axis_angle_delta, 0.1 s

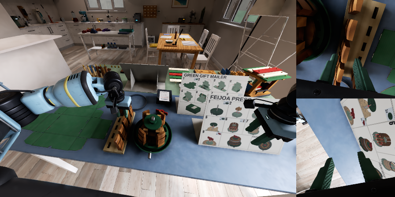R 419 -375 220, 0 -1 -100, 98 -22 0, 48. L 499 188 162, 0 -1 -100, 0 100 -1, 32. Base. Camera 183 10 588, 73 9 -67, 12 -99 0

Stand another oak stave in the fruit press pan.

right position: 0.0 0.0 0.0
left position: 0.0 -0.1 -0.2; rotation: 0.30 -0.52 -0.80 0.2
base: 0.0 0.0 0.0
